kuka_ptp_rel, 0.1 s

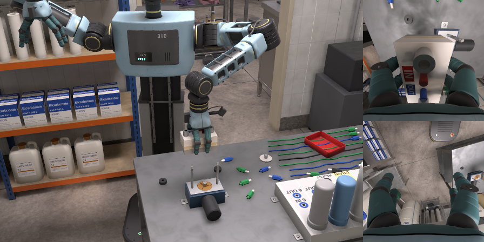R joints 167 58 -130 96 -51 116 123, 363 -330 490, 0 0 -100, 0 100 0, 112, tips 19 -66 131, 19 66 131, -19 66 131, -19 -66 131. L joints 112 40 -121 101 -77 71 69, 481 175 169, 1 0 -100, 97 25 1, 53, tips 18 34 131, 19 -34 131, -19 -34 131, -19 35 131. Torso joints 771. Base. Camera 1599 171 908, -86 -4 -50, -3 100 -2

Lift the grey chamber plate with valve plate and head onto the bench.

R: PTP_REL {A1 -0.07, A2 -0.12, A3 0.01, A4 -0.15, A5 0.02, A6 0.00, A7 -0.06}
L: PTP_REL {A1 -1.08, A2 -0.20, A3 -1.40, A4 2.22, A5 -2.27, A6 -2.24, A7 2.68}
L: GRIP(37.8)
